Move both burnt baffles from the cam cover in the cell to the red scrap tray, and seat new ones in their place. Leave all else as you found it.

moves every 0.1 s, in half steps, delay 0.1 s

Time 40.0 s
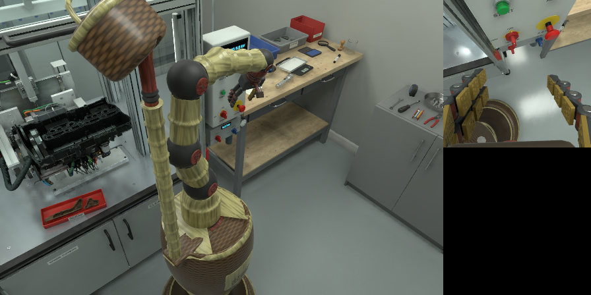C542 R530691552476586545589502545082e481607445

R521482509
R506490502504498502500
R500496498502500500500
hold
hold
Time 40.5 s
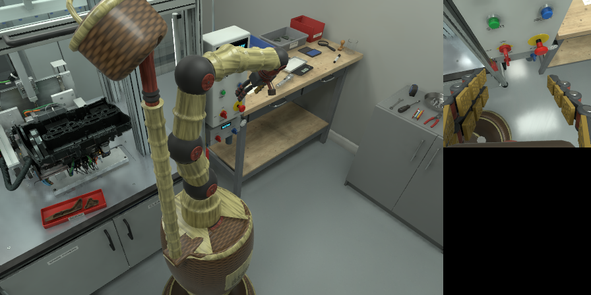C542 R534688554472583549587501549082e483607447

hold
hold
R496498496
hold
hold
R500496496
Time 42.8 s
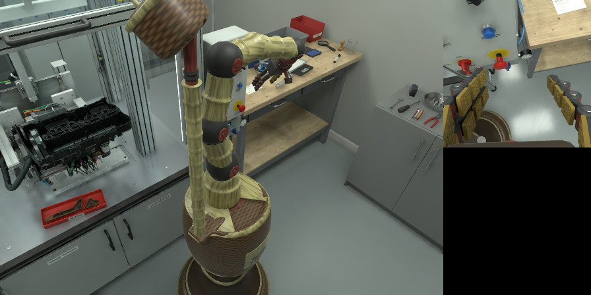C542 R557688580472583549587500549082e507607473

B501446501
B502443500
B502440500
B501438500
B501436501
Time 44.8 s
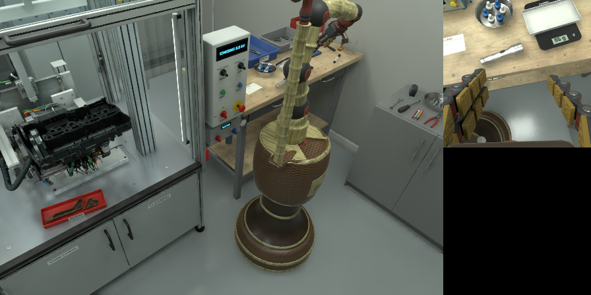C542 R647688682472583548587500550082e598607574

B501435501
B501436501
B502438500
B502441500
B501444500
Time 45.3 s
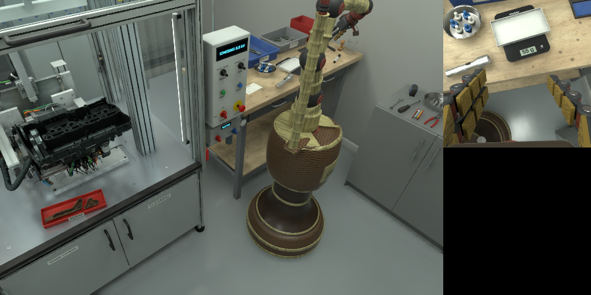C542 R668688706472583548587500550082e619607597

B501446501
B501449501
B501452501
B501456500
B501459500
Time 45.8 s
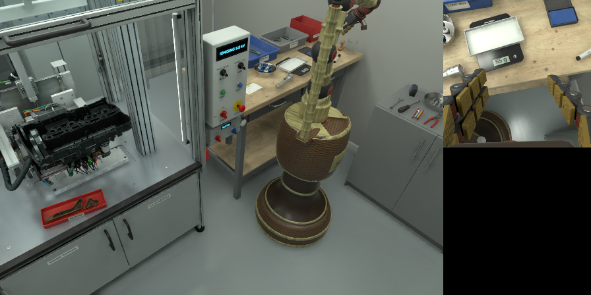C542 R685688725471583548586500550082e635607616

B501462500
B501465500
B501469500
B501473501
B501477501
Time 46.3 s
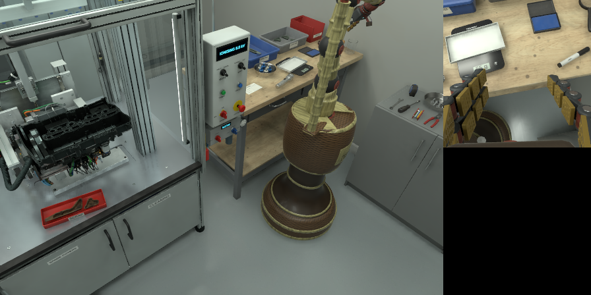C542 R696688737471583548586500550082e647607629

B500481500
B500486500
B500490500
B500493500
hold
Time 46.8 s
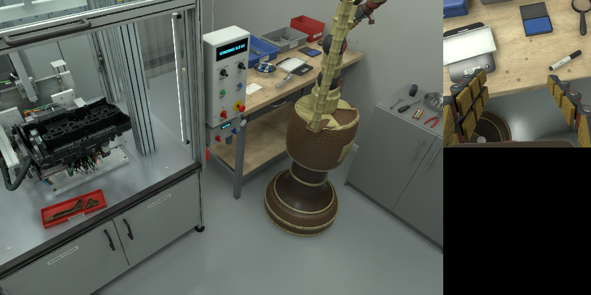C542 R700688742471583548586500551082e651607634

hold
hold
hold
hold
R498498498500500500460
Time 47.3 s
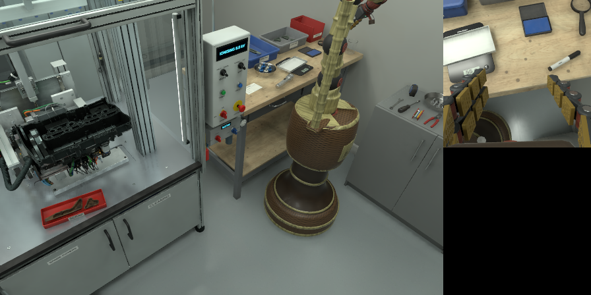C542 R700688743471583548586500550082e652607635

R486502503500500500460
R469506508498500498460
R441516518494500496500
R416524526492500495500
R396532534492500495460
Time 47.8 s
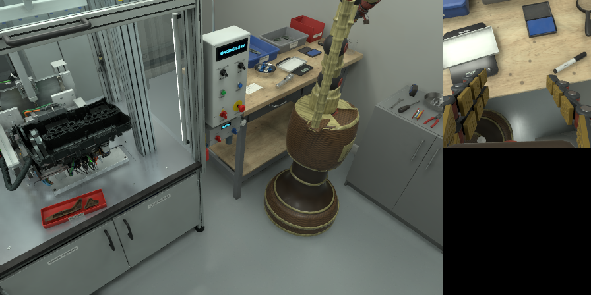C542 R690692747474585545586500550074e651607633

R384534537492502495464
R381536539490502495500
R381534541490500495500
R381536541490500495500
R381536541490500495500
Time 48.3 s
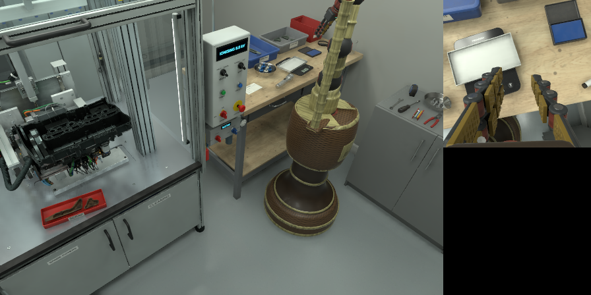C542 R660702757480591537587500549038e653607635

R381534541492500497500
R381534541492500497500
R381536541490500497500
R381536541490502497500
R381538541490502497500
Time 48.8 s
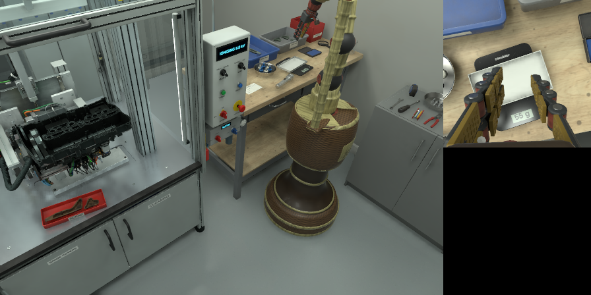C542 R632710767484594529587500549038e652608648

R381536541490500497500
R381536541490500495500
R381536541492500495500
R381536541490500497500
R381536541490500497500
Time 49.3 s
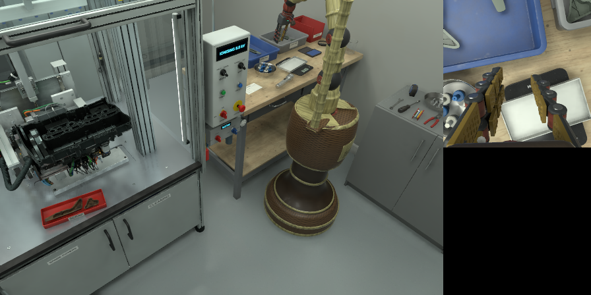C542 R599722779491598518588499548038e639615675

R381536543490502497500
R381538541492502497500
R381536541492500497500
R381538541490500497500
R381536543490502495500
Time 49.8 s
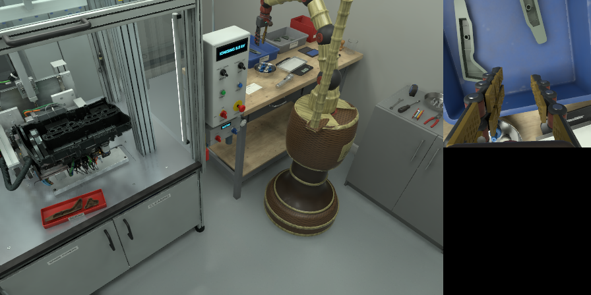C542 R568732790496600509588500547038e619631696

R385536542490502495500
R392534538492500497500
R406530531494500498500
R431520523496500500500
R457510513498500500500
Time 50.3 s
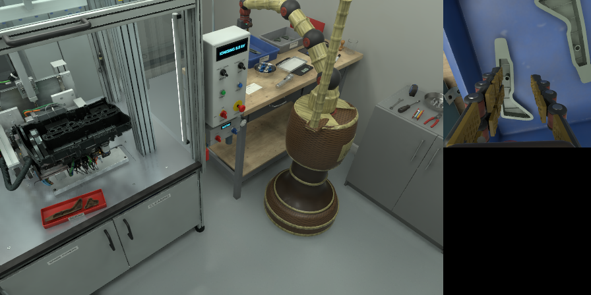C542 R542741800500600500589500546038e601654713

R482502505
R494498500
hold
hold
hold
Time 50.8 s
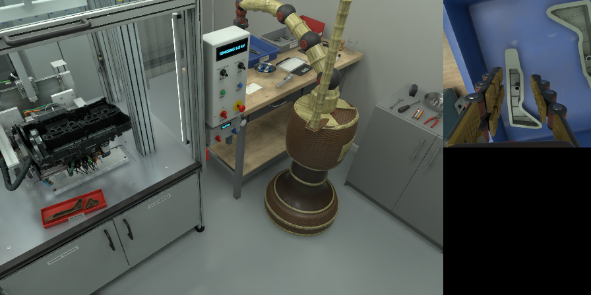C542 R539741801500600500589500546038e599658714

hold
R504496500
hold
hold
hold
R498502498500502500500
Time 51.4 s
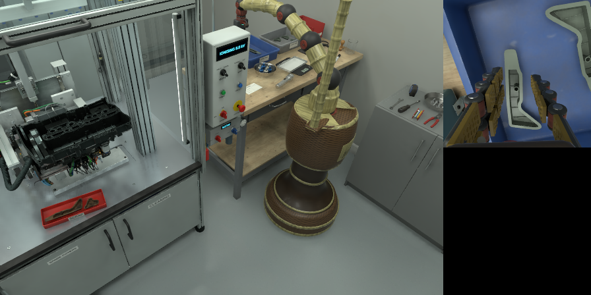C542 R540741801500600500589500546038e599658714

R494512498
R490528499498502500500
R488540499
R492552499
R496552498
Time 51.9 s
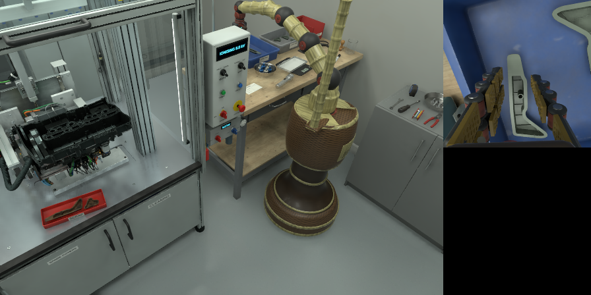C542 R537750802500600499589500545038e597663716

R500546496
R502534496
R502520496
R502510498
hold
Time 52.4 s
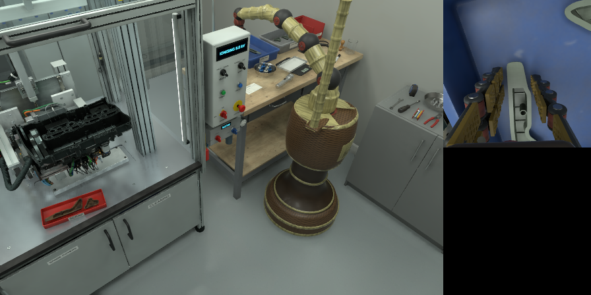C542 R537758801500600499589500545038e596666717

hold
R502496498500500500481
hold
hold
hold
hold
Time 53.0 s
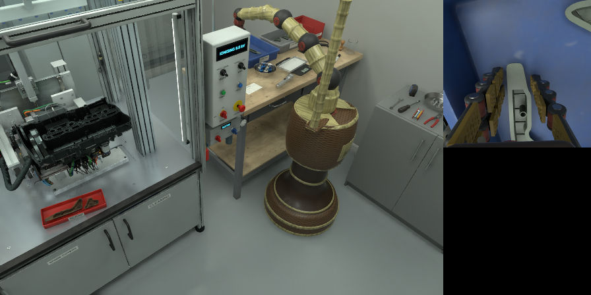C542 R537759802500600499589500545031e596666717

hold
hold
hold
hold
R502490496
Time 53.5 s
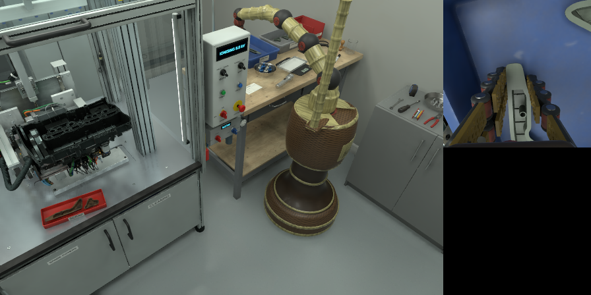C542 R537759802500600499589500545027e596666717

R502484496
R502470498
R502456498
R502438498
R502426496
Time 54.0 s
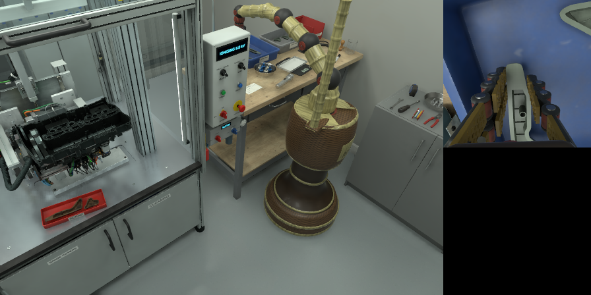C542 R537751802500600499589500545027e597663716

R502426498
R502434498
R502452498
R502466496
R502484496
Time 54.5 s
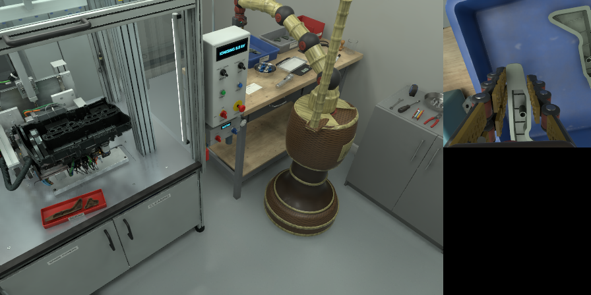C542 R537737802500600499589500545027e597661715

hold
hold
hold
hold
R502494496
hold
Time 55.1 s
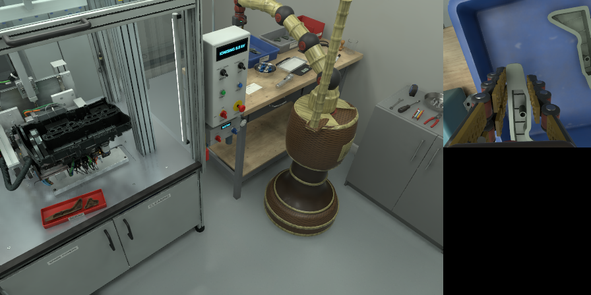C542 R537736802500600499589500545027e597661715

hold
R502496496
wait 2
R515492487500496500500
R530484478500490500500
R553470462502480500500
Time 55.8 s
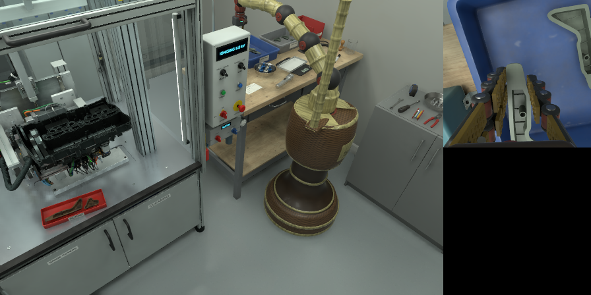C542 R539735800500600499588500548027e599656713

R574460446500472500500
R592452435500466500500
R601448430498462500500
R605450428498460498500
R605456428498458498500
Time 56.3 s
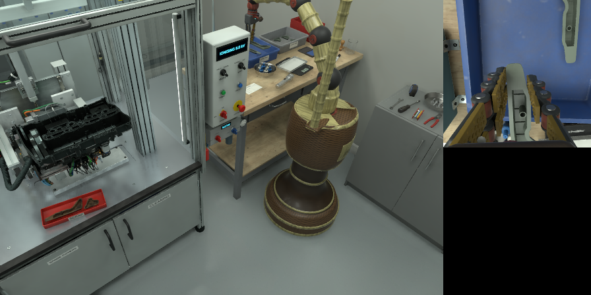C542 R562725784499600500570500571027e616631696

R607466426498458498500
R609472424498458498500
R611480424498458498500
R611486424498460498500
R611488424498460498500
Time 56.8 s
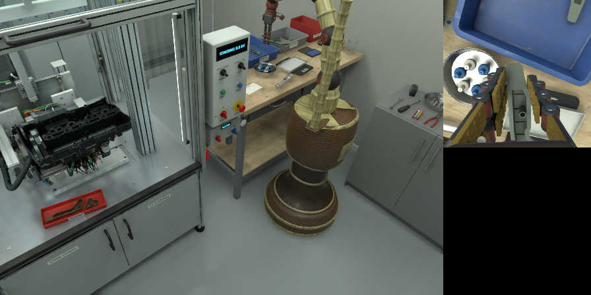C542 R589719766499600500540500592027e633616676

R613488424500458496500
R613488424500458496500
R613490424498458498500
R611488424498460498500
R613488424498460498500
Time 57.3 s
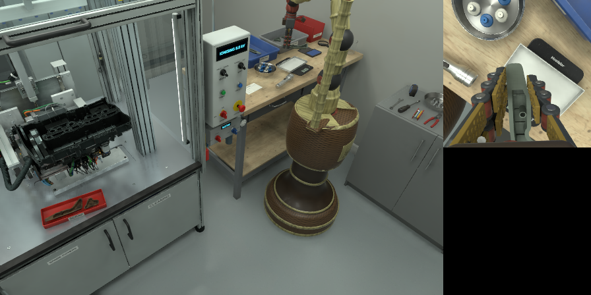C542 R617717747499600501504499600027e647609654

R613490424498458498500
R613490424498458498500
R613488424500458496500
R613488424500460496500
R613488424498460496500
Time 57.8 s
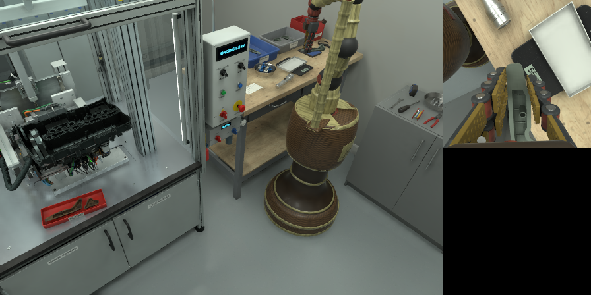C542 R646716727499600501469499595027e653608630

R611488426498460498500
R603490432498462498500
R592490439500466496500
R569492455498474496500
R546492471498484496500
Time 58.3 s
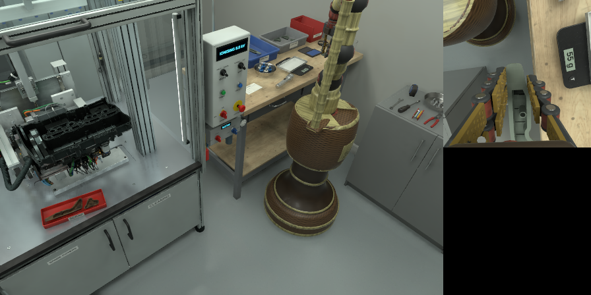C542 R668714712499600501443498582027e649609617

R525496488498492496500
R510496497
hold
hold
hold
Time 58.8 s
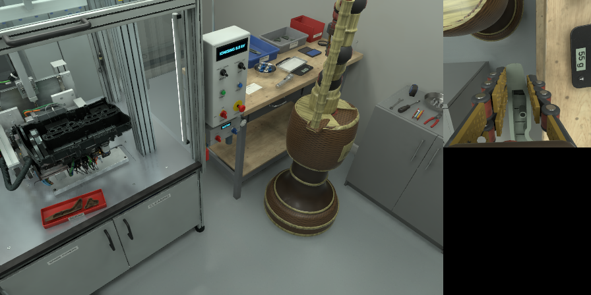C542 R672714710500600500439500579027e647609615

hold
hold
R502498502
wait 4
B500502500
B500505500
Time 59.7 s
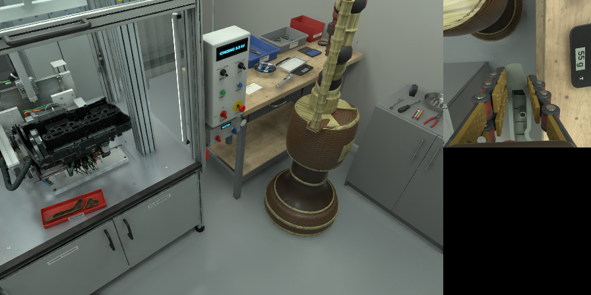C542 R672714710500600500439500579027e647609615

B499509500
B499513500
B499518500
B498522500
R500496496 B498526500
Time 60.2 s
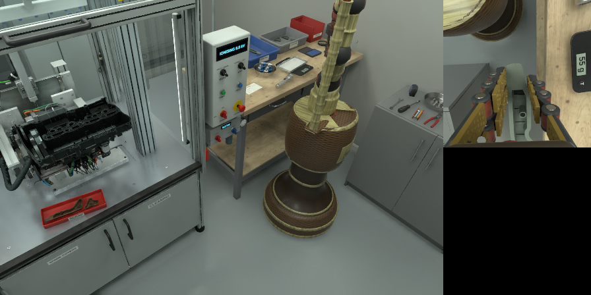C542 R668714706500600500439500579027e643609610

B498530500
B498533501
B497537501
B497540500
B497544500
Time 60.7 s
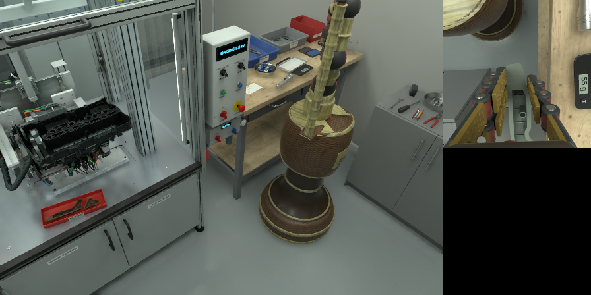C542 R658714693500600500438500579027e632609596

B497547500
B496551501
B496553500
B496556500
B496558500
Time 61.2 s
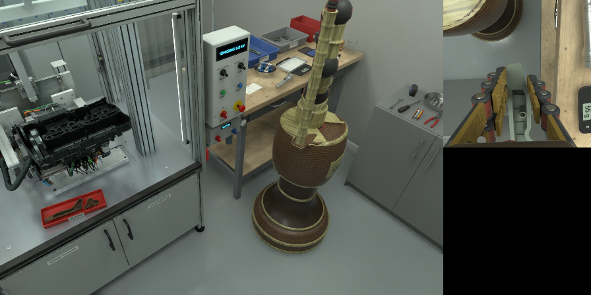C542 R642714673500600500438500579027e616609576

B495561501
B495563501
B495565501
B496567500
B495568500
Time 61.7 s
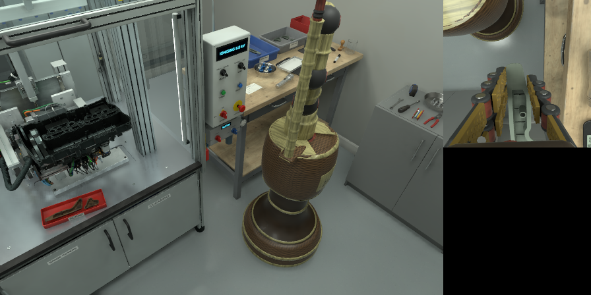C542 R622714648500600500438500579027e596609550

B495569501
B495571501
B495572501
B495572500
B495572500
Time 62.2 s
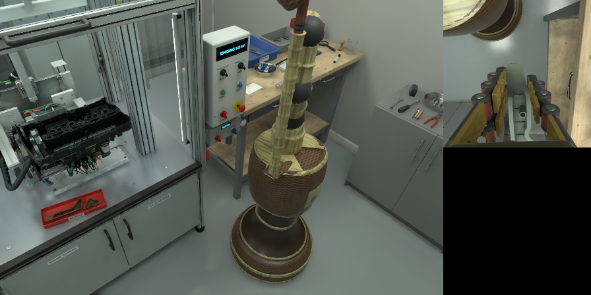C542 R600714620500600500438500579027e574609522

B495572500
B494572501
B494572501
B495572501
B495571500
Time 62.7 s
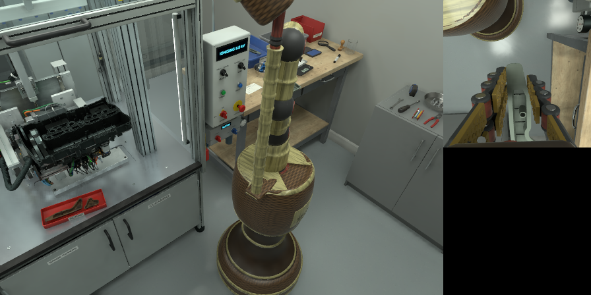C542 R577714591500600500438500578027e551609493

B495570500
B495568500
B495566501
B495565501
B496563501
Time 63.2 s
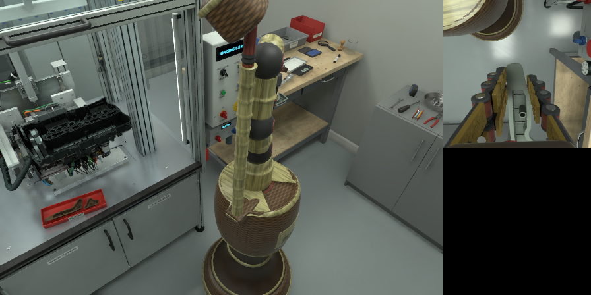C542 R555714564500600500438500578027e530609466

B496561500
B496558500
B496556500
B496553501
B496550501
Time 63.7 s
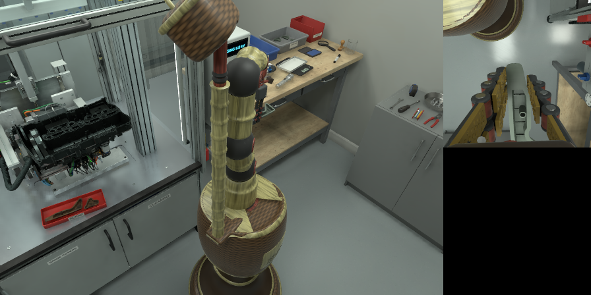C542 R537714540500600500438500578027e512609443

B496547500
B497544500
B497541500
B497537501
B498533500
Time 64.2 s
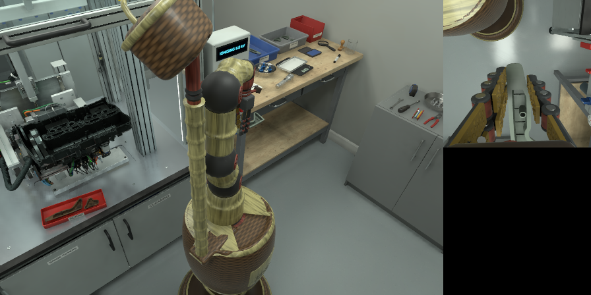C542 R523714522500600500438500578027e498609426

B498529500
B498526500
B498522500
B499518500
B499513500
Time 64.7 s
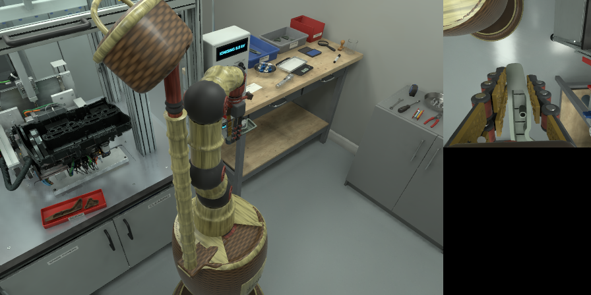C542 R514714511500600500438500578027e490609416

B499509500
B500505500
hold
hold
hold
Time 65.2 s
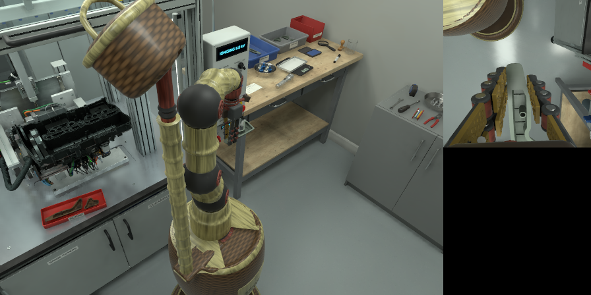C542 R512714509500600500438500578027e489609414

hold
hold
R486496495
R465496492
R433496489
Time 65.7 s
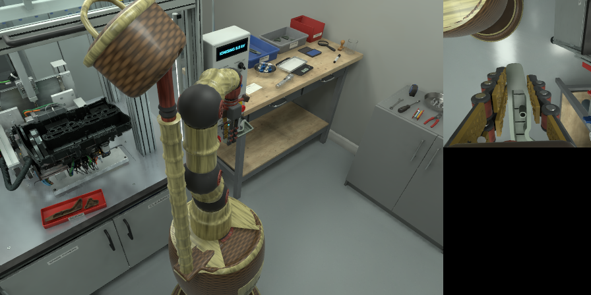C542 R509714508501600500438500578027e489610412

R502498498500500500500
hold
R532498504
hold
hold
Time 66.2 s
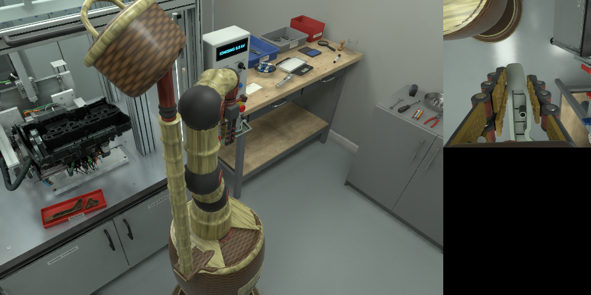C542 R509714509501600500438501578027e490610412

R498496498
R486496503
R471496508
R441496514
R413494516
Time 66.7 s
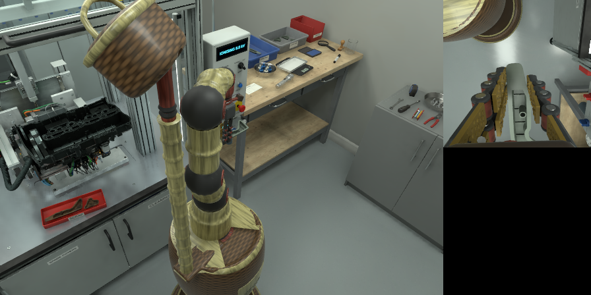C542 R503713510501600500438501578027e492609413

R389494514
R376494509
R368496502
R367496496
R367496490
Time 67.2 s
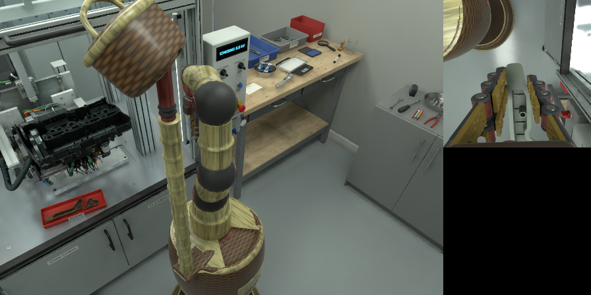C542 R471713512503600500438502578027e499609418

R367494490
R367496490
R367496492
R367498494
R367500496500500504500
